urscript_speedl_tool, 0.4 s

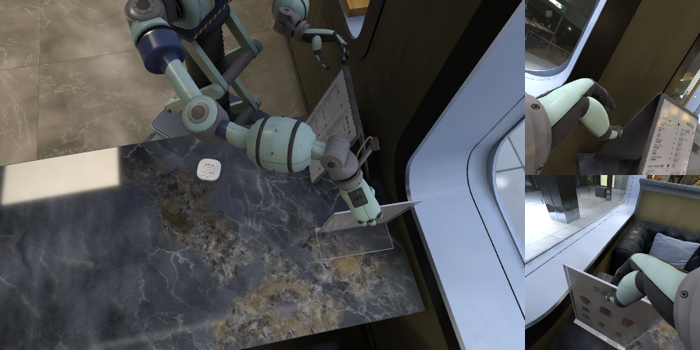R 275 970 350, 39 90 17, 28 6 -96, 0, tips 16 39 124, 20 54 125, 4 52 125, -12 51 121. L 224 1031 851, 32 29 -90, -92 33 -22, 34, tips 15 -22 124, 21 -71 125, 4 -71 125, -12 -72 122. Camera 1998, 0 91 41, 100 0 0

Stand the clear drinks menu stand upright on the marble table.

speedl(in_tool([-0.002, 0.001, 0.004, 0.00, 0.00, 0.00]), a=5) # right
rq_move(252) # right
set_thumb([-0.001, -0.060, 0.025]) # right
set_index([0.001, 0.034, 0.014]) # right
set_middle([-0.002, 0.022, 0.009]) # right
set_ring([-0.001, 0.006, 0.002]) # right
speedl(in_tool([0.000, 0.000, 0.000, 0.00, 0.00, 0.00]), a=5) # left
rq_move(165) # left
set_thumb([0.000, 0.000, 0.000]) # left
set_index([0.000, 0.000, 0.000]) # left
set_middle([0.000, 0.000, 0.000]) # left
set_ring([0.000, 0.000, 0.000]) # left
